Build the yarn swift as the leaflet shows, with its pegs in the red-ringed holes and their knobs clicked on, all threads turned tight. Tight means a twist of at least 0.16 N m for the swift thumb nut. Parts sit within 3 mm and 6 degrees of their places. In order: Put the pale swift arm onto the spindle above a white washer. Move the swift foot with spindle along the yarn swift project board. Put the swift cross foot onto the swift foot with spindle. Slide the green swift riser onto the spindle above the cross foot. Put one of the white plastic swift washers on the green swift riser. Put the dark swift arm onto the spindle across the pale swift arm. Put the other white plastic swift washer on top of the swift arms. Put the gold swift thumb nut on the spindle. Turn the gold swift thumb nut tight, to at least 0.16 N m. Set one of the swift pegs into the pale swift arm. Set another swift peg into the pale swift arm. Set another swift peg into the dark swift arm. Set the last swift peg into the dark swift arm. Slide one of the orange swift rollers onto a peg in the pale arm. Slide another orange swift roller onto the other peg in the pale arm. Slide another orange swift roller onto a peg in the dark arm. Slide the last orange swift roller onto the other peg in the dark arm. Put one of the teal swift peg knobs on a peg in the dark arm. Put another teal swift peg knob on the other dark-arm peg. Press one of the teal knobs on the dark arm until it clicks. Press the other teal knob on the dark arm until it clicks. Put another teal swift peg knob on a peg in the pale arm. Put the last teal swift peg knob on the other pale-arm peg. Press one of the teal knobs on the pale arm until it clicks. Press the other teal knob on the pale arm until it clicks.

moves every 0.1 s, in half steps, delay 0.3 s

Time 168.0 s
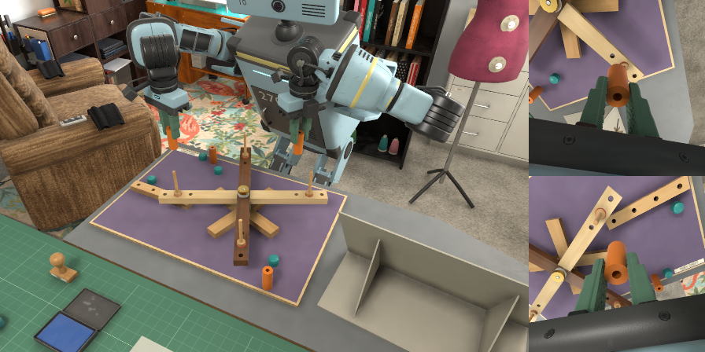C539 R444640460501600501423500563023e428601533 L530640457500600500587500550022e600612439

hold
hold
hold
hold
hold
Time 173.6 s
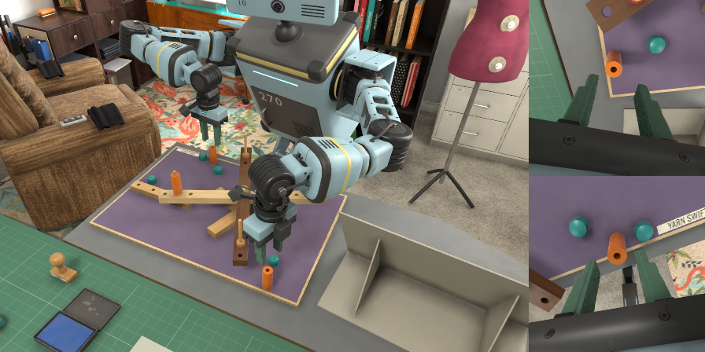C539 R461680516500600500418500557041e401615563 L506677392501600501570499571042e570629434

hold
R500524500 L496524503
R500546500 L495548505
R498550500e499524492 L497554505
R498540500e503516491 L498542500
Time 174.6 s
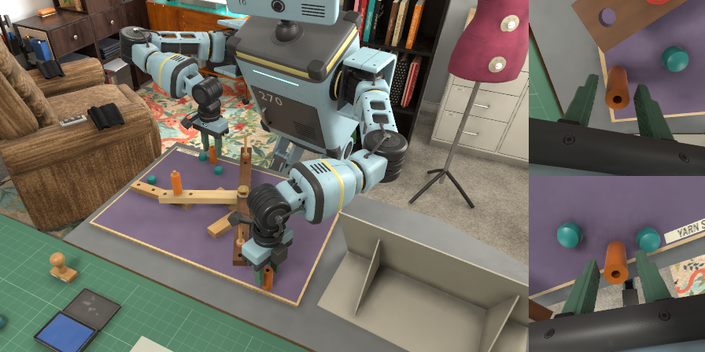C539 R461691516500600500418500557041e401620561 L505691393500600500571500571042e570634434

hold
hold
hold
hold
hold
R500488500 L500486500
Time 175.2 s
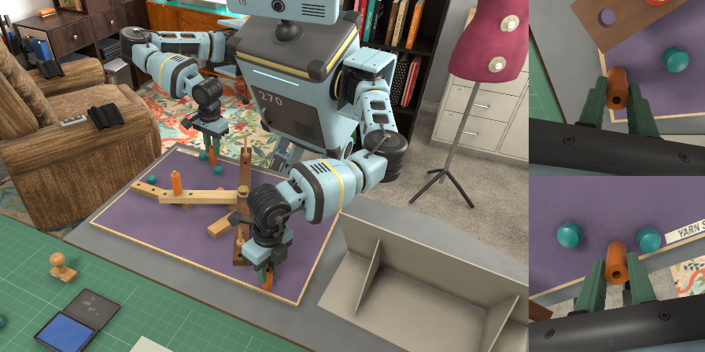C539 R461691516500600500418500557023e401620561 L505691393500600500571500571022e570634434

R502464500 L500458500
R509434495500498500500 L493422507500498500500
R518408487500496500500 L484392517e490448504
R531394481502494500500 L476376526500496500500e476438504
R545392475502492500500 L467376535502494500500e471440511
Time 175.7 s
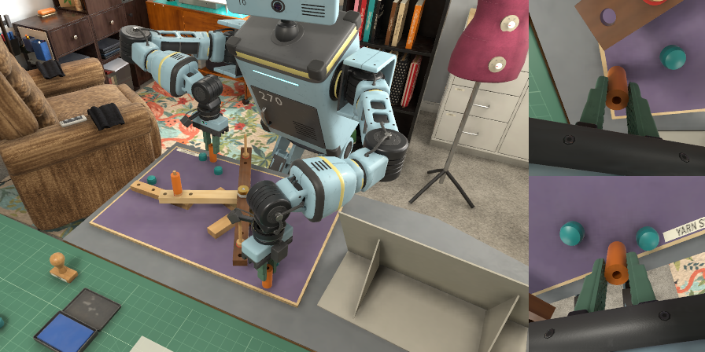C539 R462683516500600499418500557023e401616562 L505683393500600500570500571022e570631434

R554396467500490500500 L460382543502494500500e464446514
R561400462500490500500 L455386547500492500500
R565410462500488500500e559446450 L455408547500492500500
R571416459500488500500e565448449 L460434543500494500500
R565436462500488500500e560462454 L472466529502496500500
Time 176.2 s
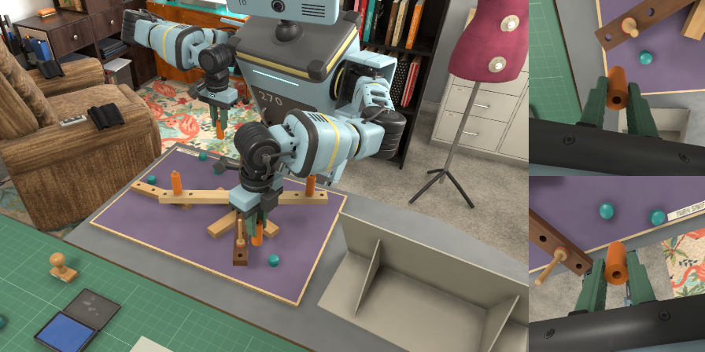C539 R474655509500600500414500550023e411600553 L495651403500600500566500575022e562616436

R552466470500490500500 L488490512
R533488479
hold
hold
R498500500 L500500500
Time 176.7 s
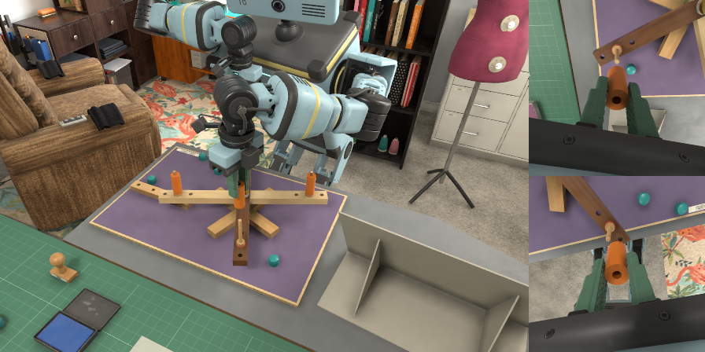C539 R488641500500600500409499542023e425591542 L489641410500600500564500577022e556611439

hold
hold
hold
R500516500 L500518500
R500534502 L500536502
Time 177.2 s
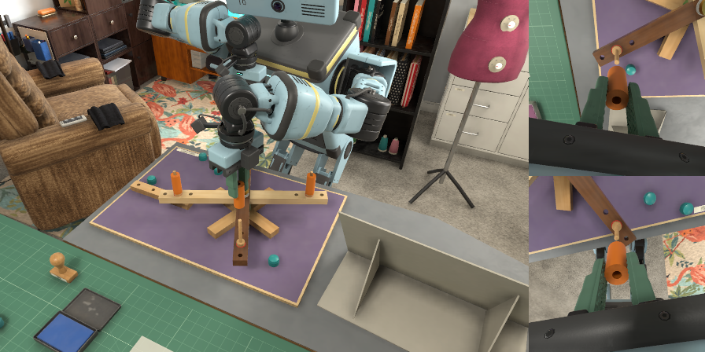C539 R489641500500600500409500542023e425591542 L489641410500600500564500577022e556611439

R500542500 L500544500
R500538500 L498540500
R500530500 L500532500
R500522500 L500520500
R500516500 L500514500
